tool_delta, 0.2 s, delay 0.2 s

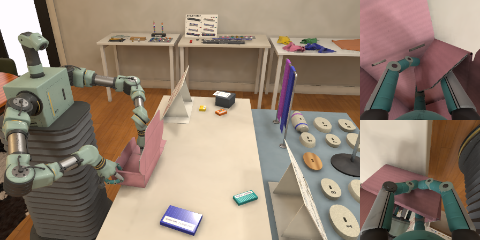R -306 907 1058, 41 86 30, -77 14 63, 15, tips 0 -10 141, 6 0 138, -28 14 146. L -187 926 1255, 12 99 -5, 99 -12 -5, 0, tips 0 5 146, 11 -2 145, -5 -4 145. Base. Camera 942, -1 48 87, 100 2 0

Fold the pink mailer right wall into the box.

R497501502515526500485t500510494i489496493m528486485 L503494521502500500500t500489494i486504494m511507493 B500500500
